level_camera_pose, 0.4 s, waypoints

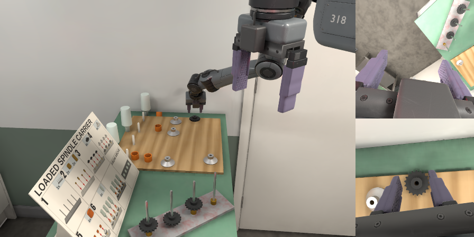R 77 669 1334, 0 87 50, 100 0 0, 48. L 139 200 460, 0 100 0, -54 0 84, 94. Base. Camera 738, -1 47 88, 100 1 0
R519667584500587550600500500048 L535550365500600500446500584094 B500500500

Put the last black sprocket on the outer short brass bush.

R519674584500587550600500500048
